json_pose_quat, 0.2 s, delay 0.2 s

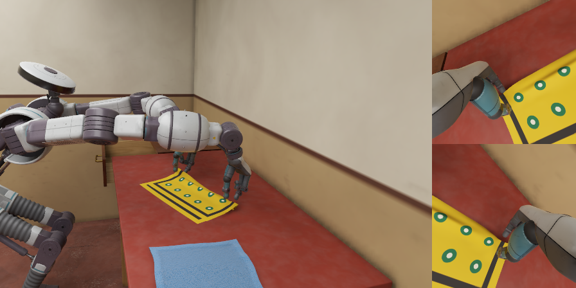R 951 -503 848, -27 -14 -95, 84 44 -30, 18, tips 21 31 153, 22 86 155, 9 54 93. L 778 -190 848, -28 -15 -95, -84 -44 32, 20, tips 21 -30 153, 23 -86 155, 9 -54 93. Base. Camera 655 -1689 1379, 18 95 -26, 98 -18 4
{"right": {"position": [0.951, -0.503, 0.848], "rotation": [0.077, -0.512, -0.845, 0.132], "gripper": 0.018, "thumb": [0.021, 0.031, 0.153], "index": [0.022, 0.086, 0.155], "middle": [0.009, 0.054, 0.093]}, "left": {"position": [0.778, -0.190, 0.848], "rotation": [0.138, 0.845, -0.511, -0.080], "gripper": 0.020, "thumb": [0.021, -0.030, 0.153], "index": [0.023, -0.086, 0.155], "middle": [0.009, -0.054, 0.093]}, "base": [0.000, 0.000, 0.000]}

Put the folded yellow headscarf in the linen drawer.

{"right": {"position": [0.916, -0.489, 0.876], "rotation": [0.072, -0.604, -0.788, 0.094], "gripper": 0.037, "thumb": [0.021, 0.018, 0.153], "index": [0.021, 0.097, 0.155]}, "left": {"position": [0.790, -0.219, 0.875], "rotation": [0.146, 0.783, -0.601, -0.064], "gripper": 0.036, "thumb": [0.021, -0.020, 0.154], "index": [0.021, -0.097, 0.155], "middle": [0.008, -0.054, 0.093]}}
